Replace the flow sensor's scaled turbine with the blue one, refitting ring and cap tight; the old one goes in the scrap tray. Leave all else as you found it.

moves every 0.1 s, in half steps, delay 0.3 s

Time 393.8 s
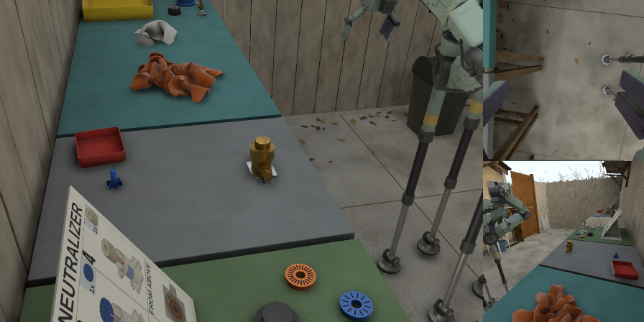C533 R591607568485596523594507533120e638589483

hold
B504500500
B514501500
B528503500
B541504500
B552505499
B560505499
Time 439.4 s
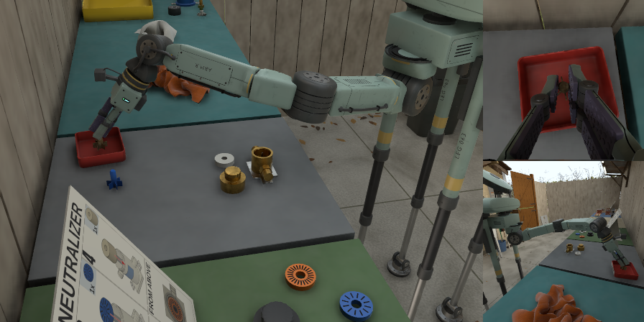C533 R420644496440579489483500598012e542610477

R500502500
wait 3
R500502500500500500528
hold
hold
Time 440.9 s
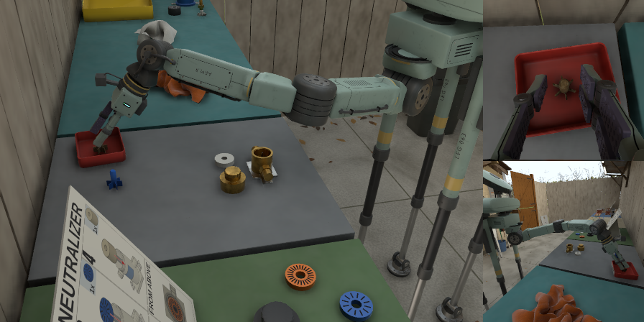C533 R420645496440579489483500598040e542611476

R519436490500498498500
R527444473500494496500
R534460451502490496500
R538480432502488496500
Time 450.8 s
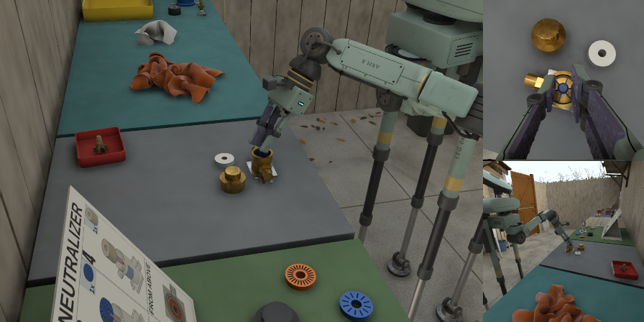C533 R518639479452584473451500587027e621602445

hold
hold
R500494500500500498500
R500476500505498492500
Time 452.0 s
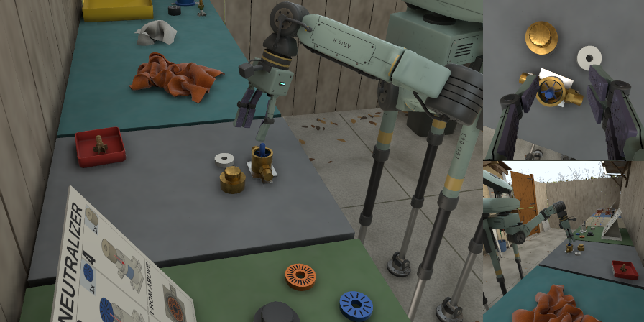C533 R508631482475596485443498582060e599595448

R460540512514492481500
R479552506512494487500e469512507
R492556503507494491500
R498548502505496492500
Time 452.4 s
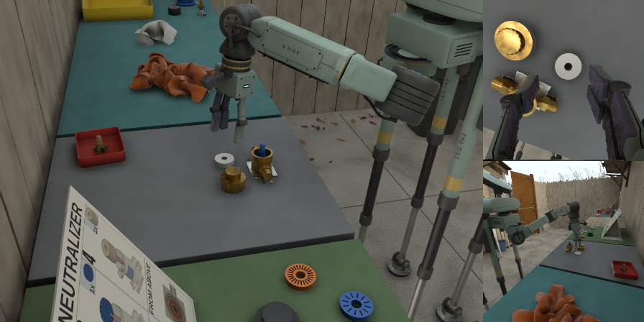C533 R496638485495600497436499577060e581597452

R500536500505498494500
R500518500
hold
hold
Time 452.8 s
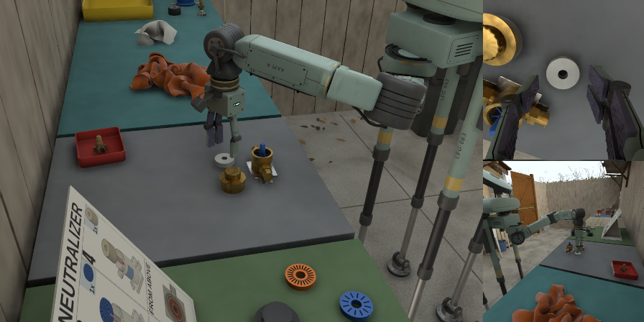C533 R495647486500600500434500576060e578600452

hold
R500514500500500500496
R500526500
R500530500
R500522500
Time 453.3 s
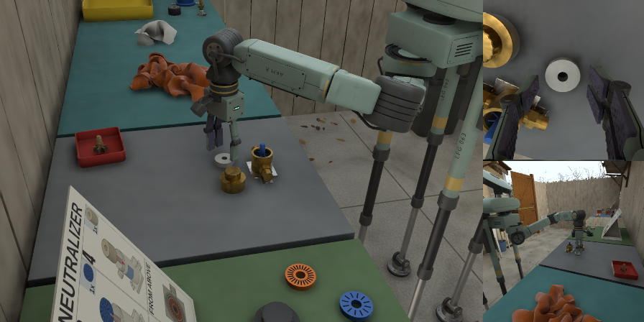C533 R495647486500600500434500575060e578601452

R500512500
hold
hold
R500500500
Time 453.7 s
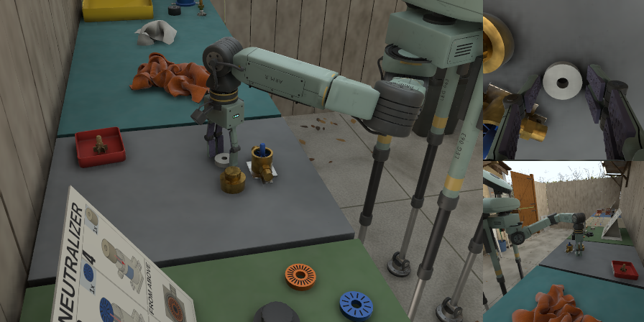C533 R495653486500600500434500575056e578603451

R500500500500500500486
hold
hold
hold
R500496500500498500500
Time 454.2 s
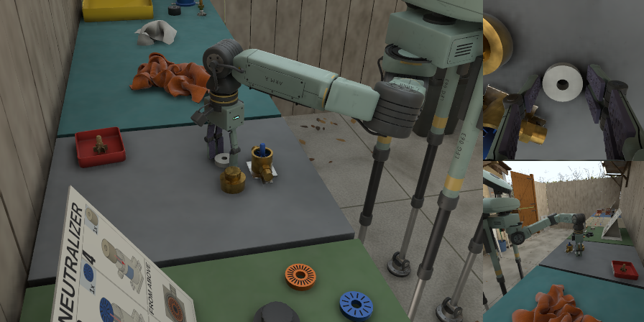C533 R495653486500600500434500575052e578603451

R500474500500492500500
R500448500500486500496
R502422500500478500500
R506408499500472500500
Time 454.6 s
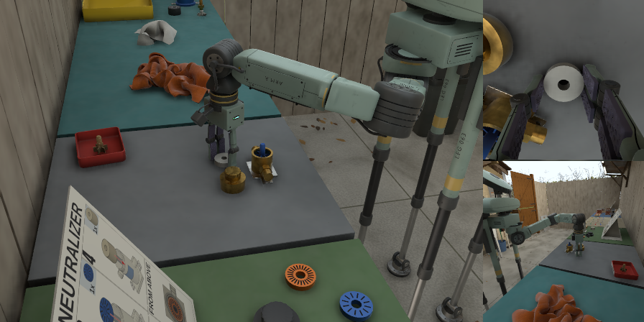C533 R495652486500600500433500575045e578602451

R523416493500468500500
R544438485500464500500
R567468477500464500500
R582490473500466500500
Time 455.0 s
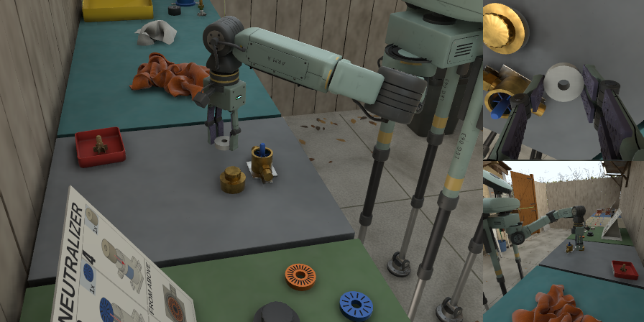C533 R497634485500600500420500560045e580593454

R577504476500472498500
R563510481500476498500
R540516488500486498500
R519520494500494498500
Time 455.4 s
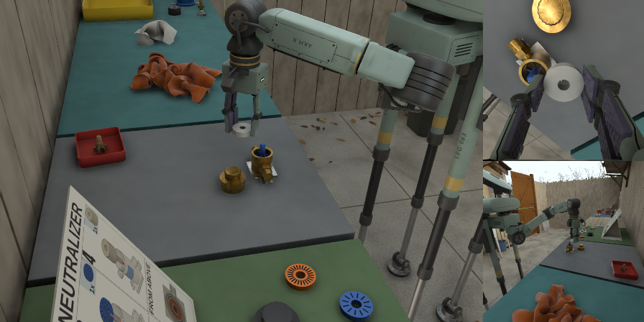C533 R511630481499600500409499541045e596589451

R504514498
R500506500
hold
hold
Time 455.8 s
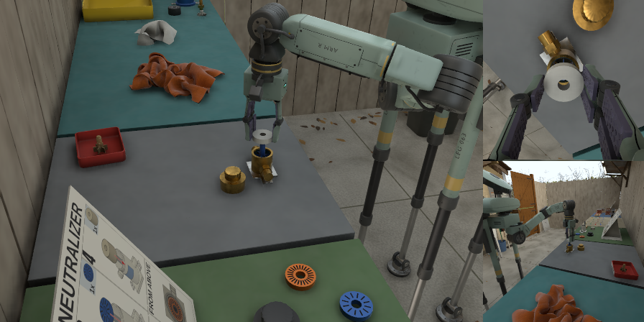C533 R518634479500600500405500532045e602590450

R500502498
R502504498
R502506498
R500508500
R500510500
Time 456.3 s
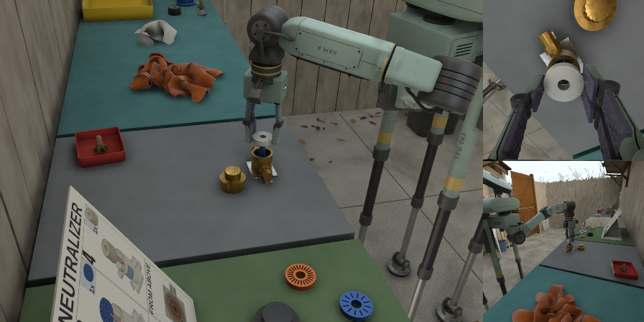C533 R518634478500600500405500533045e602590450

R500512500
R500510500
R500510500e503512494
R500510500
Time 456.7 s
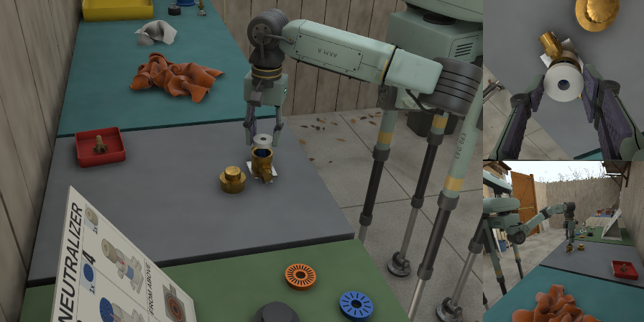C533 R518636478500600500405500533045e602591450

R500510500
R500510500
R500510500
R500510500
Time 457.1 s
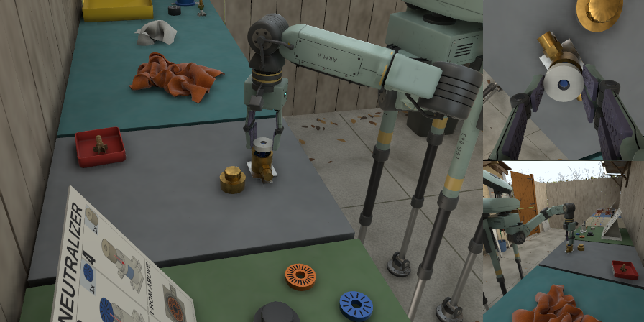C533 R518638478500600500405500533045e602592449

R500510500
R500510500
R500510500
R500508500
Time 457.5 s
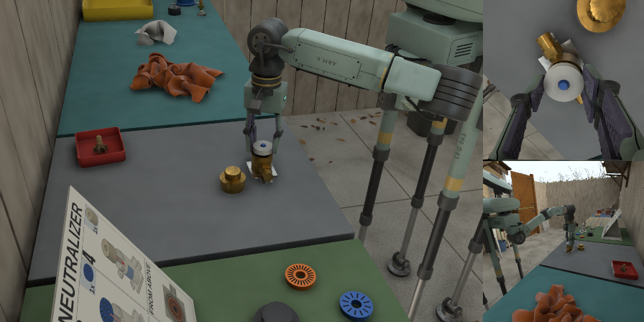C533 R518640478500600500405500533045e602593448

hold
R500500500
hold
hold
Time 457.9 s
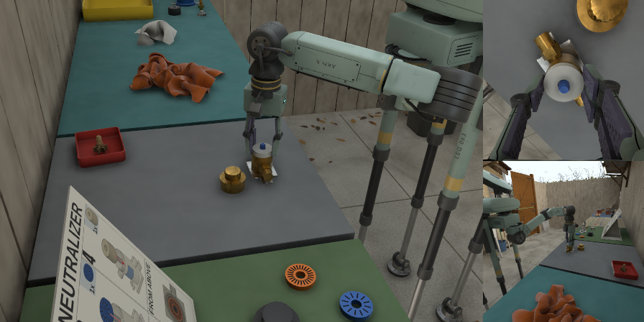C533 R518641478500600500405500533045e602594448

hold
hold
hold
R500500498500500500513
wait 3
R500498500500498500500
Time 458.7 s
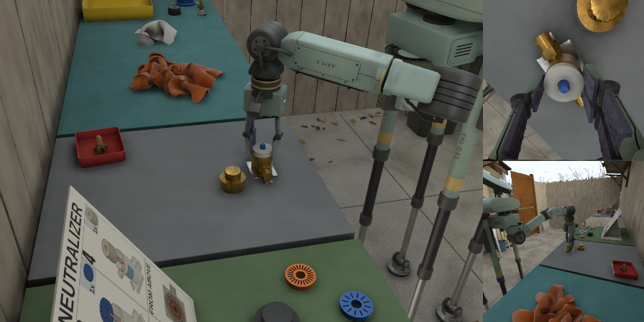C533 R518641478500600500405500533050e602594448

R500478500500494500500
R498456498500488500500
R482450484500480500500
R460464463500474500500
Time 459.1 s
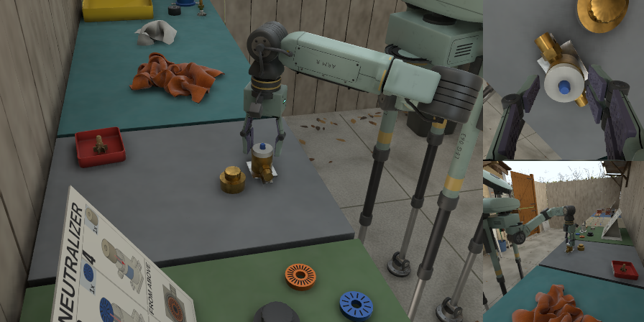C533 R518641478500600500405500532058e602593449

R442486445500468500500
R431502436500466500500
R440516443500470502500
R455526457498474502500
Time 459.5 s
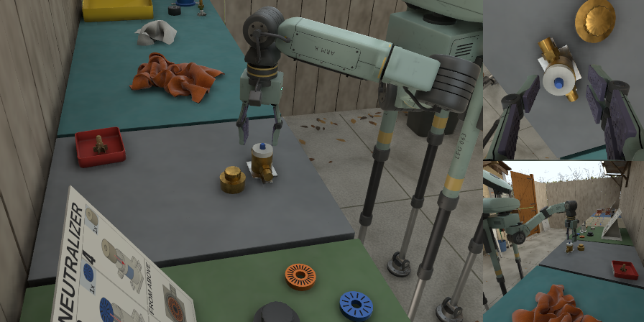C533 R511632471500600500401500513058e597589452

R475532475498480502500
R489534491498486502500
R496524498
R500510500500498500500
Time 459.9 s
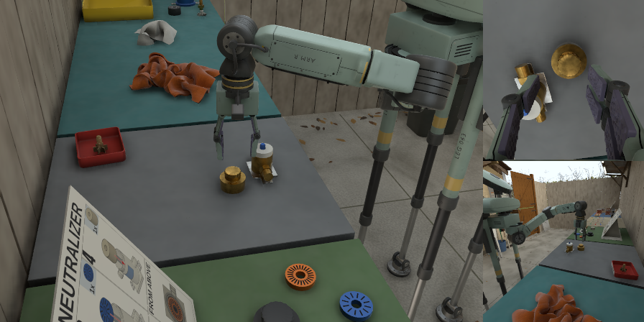C533 R501636463500600500400500496058e589590452

hold
R500500500
R500502500500500500490
R500516500
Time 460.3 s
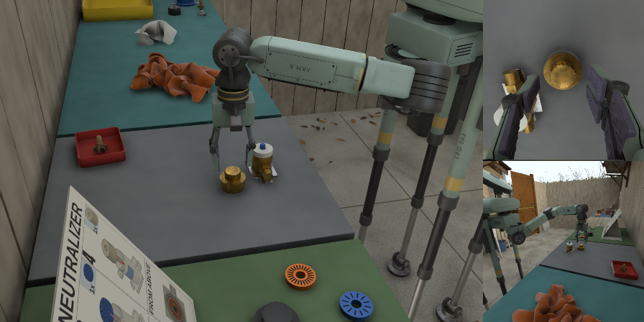C533 R500640462500600500400500491058e589592452

R500532500
R500534500
R500530502
R500518502
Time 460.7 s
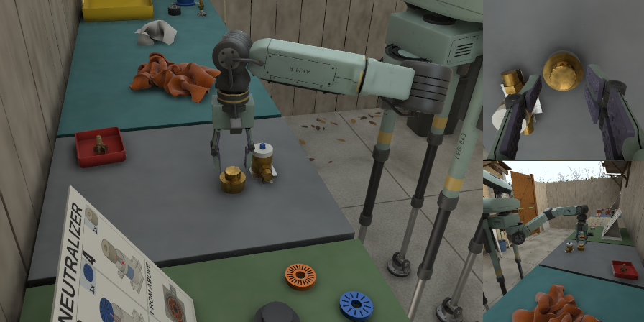C533 R500643462500600500400500491048e589593451

hold
hold
R500498500500500500460
R500500500500500500460
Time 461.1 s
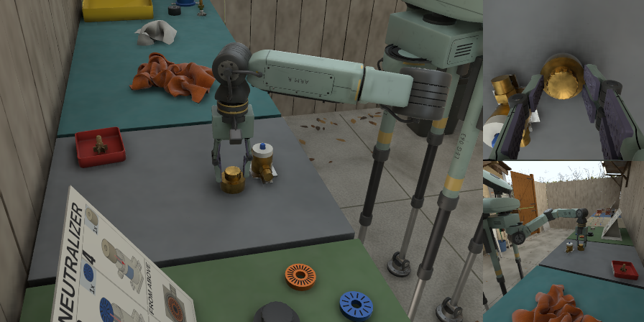C533 R500647462500600500400500491048e590594450

R500500500500500500460
R500500500500500500460
R500500500500500500463
hold
hold
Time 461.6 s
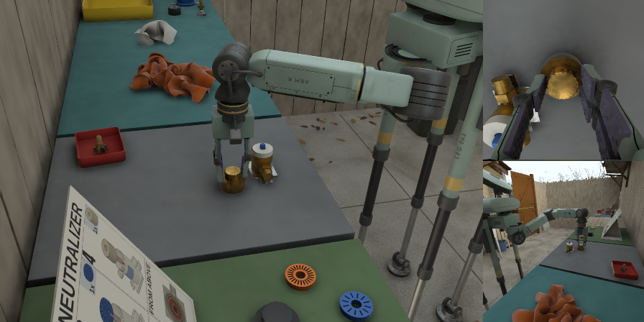C533 R500647462500600500400500491035e590594450

hold
R500496500
R500476500500494500500
R500450500500488500500
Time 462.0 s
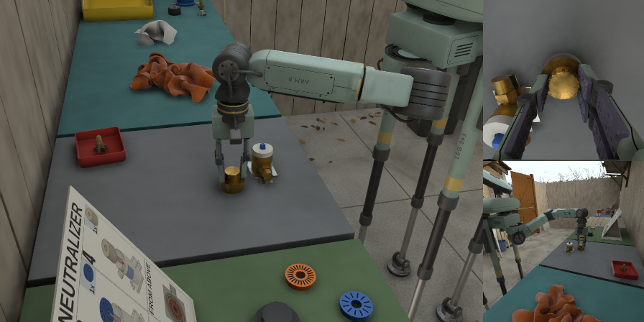C533 R500647462500600500400500491034e590594450

R502424502500482500500e495482509
R505408507500476500500e493486509
R520418518500474500500e505480509
R536440534500472500500
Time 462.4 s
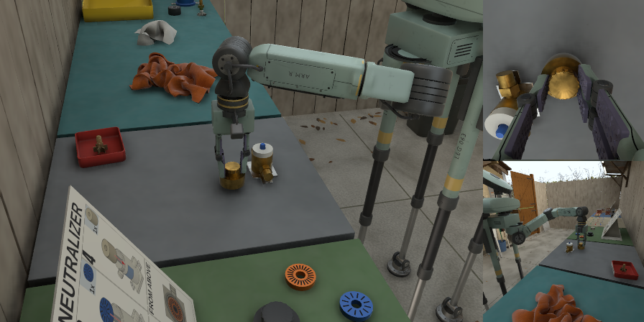C533 R500640462500600500401500485034e589591452

R554472552500472500500e540484499
R565492564500470500500e546502489
R562508557500476498500e542508487
R547516544502482498500
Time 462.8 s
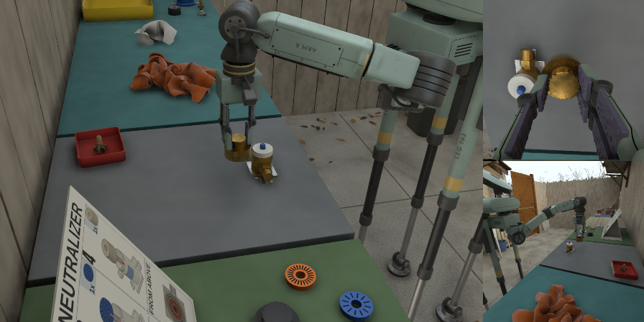C533 R506625467499600500406499467034e594587453

R525524525502490498500
R511528509
R502520500
hold
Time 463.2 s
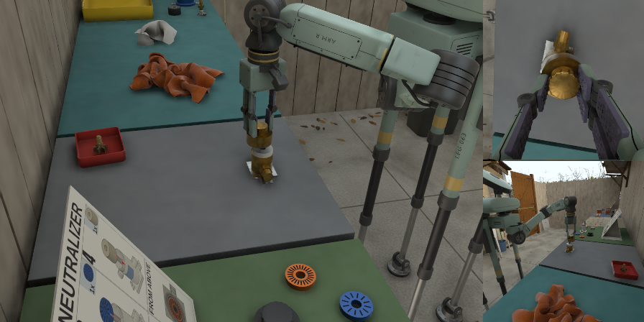C533 R517627478499600499412499452034e601588451

hold
hold
R500500500
R502502502
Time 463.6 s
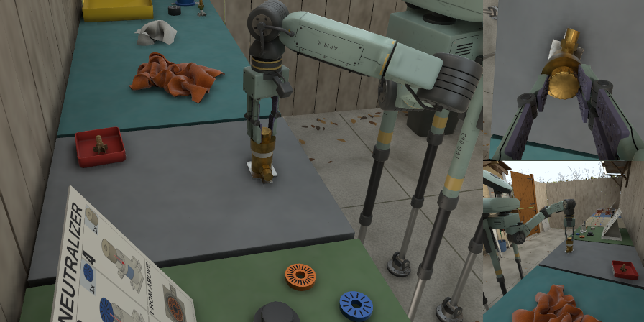C533 R517631478500600500412500452034e601589451

R502506502
R502508502
R500510500
R500510500
R500510500
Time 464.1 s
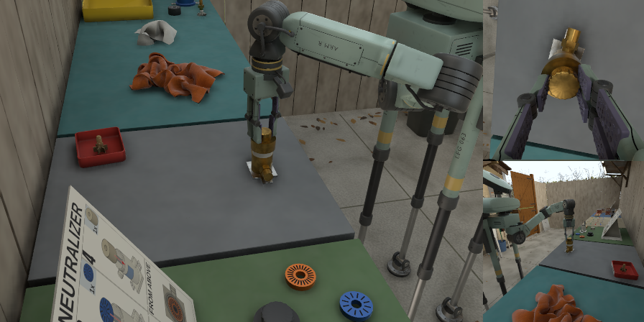C533 R518632479500600500412500452034e602589450

R500510500
R500512500
R500512500
R500508500
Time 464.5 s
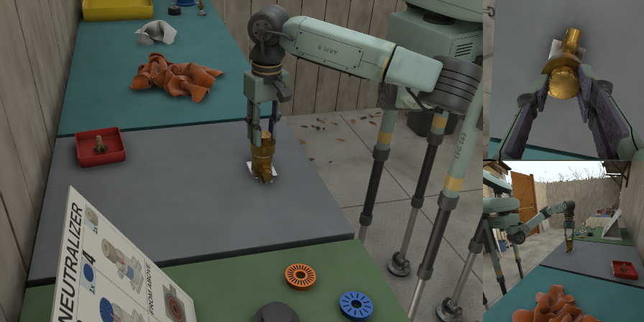C533 R518634479500600500412500452034e602590450

R502504500
R500498500
hold
hold
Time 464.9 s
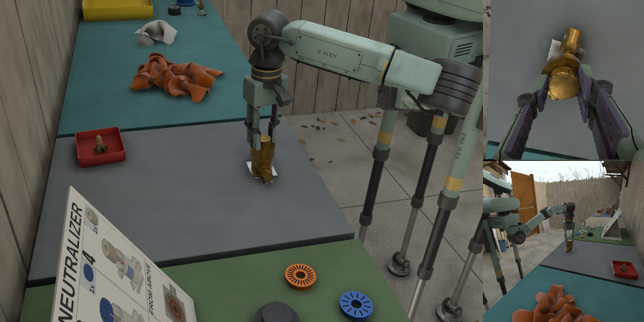C533 R518636479500600500412500452034e602591450

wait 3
R502500500500526500500
R502500500500556500500
R502500500500582500500
R502500500500598500500
R502500500500606500500
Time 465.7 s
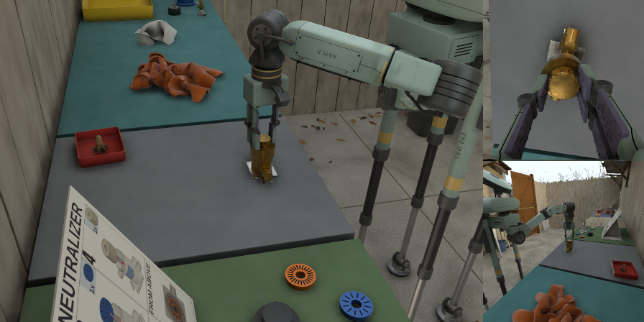C533 R518636479500600500405500468034e601593449

R502500500500606500500e491518495
R502500500500608500500
R502500500500606500500e500496502
R500500500500608500500
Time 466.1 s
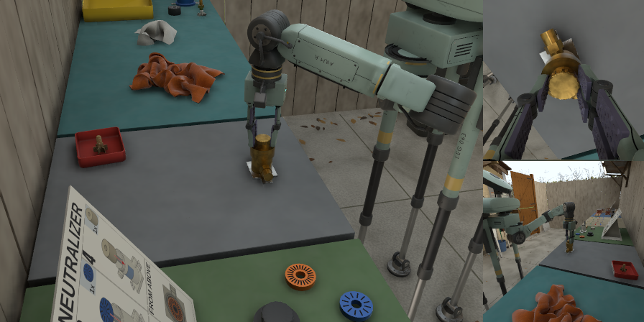C533 R518636479499600500412500548034e599599447

R500500500500606500500e502492502
R500500502500608500500
R502500502498606500500e500500500
R502500502498606500500e496500502
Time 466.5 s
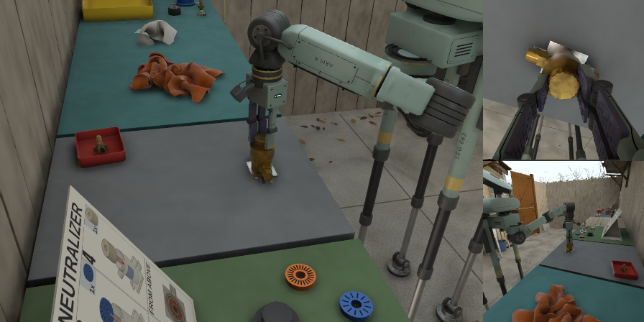C533 R518636479499600500472500596034e599600446

R502500502498608498500e502492502
R502500502498608498500e498496502
R502500502500608500500e500494502
R502500502500608500500e500500500
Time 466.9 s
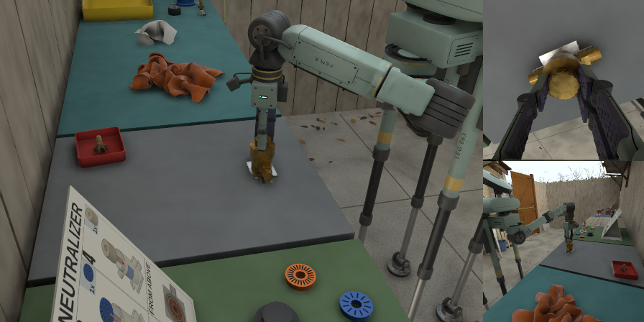C533 R518636478499600500537500593034e599600446

R502500502500610500500e502494502
R502500502498608500500e498498502
R502500502498606500500e496508498
R502500502500606500500e498502500
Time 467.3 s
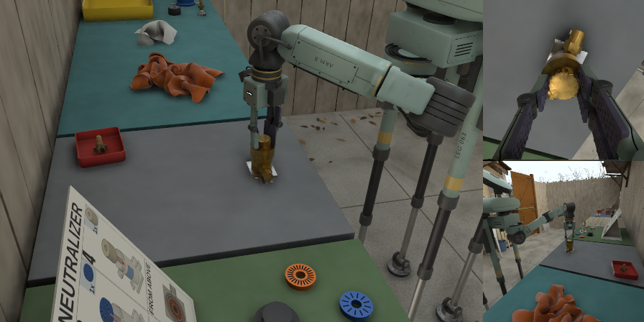C533 R518636478500600500592500539034e599599446

R502500502500608500500e500502500
R504500502500608500500e500496502
R504500502500606500500e500500500
R504500502500608498500e502496500
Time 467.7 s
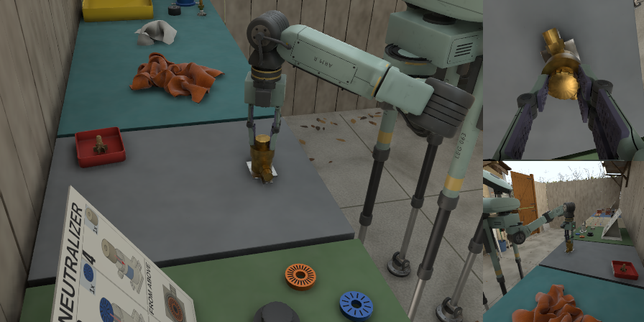C533 R517636478499600500590500456034e598600446

R504500502500606498500e496508498
R504500502500608498500e500500500
R504500502500606498500e498504500
R504500500498590498500
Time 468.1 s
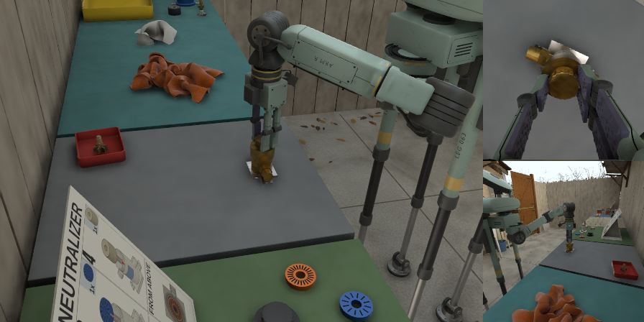C533 R517636479499600500533500406034e598600446

R504500500498570500500
R502500500500542500500
hold
hold
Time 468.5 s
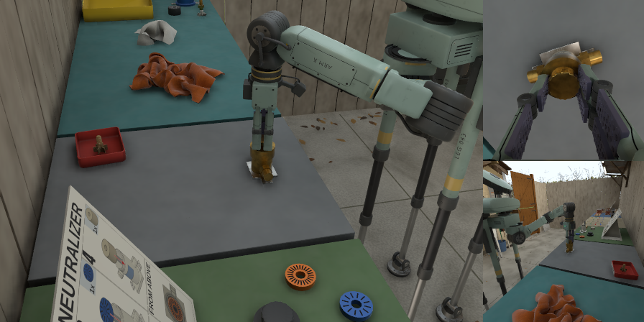C533 R517636479499600500475500403034e597603446

hold
R502500500498500498510
hold
hold
hold
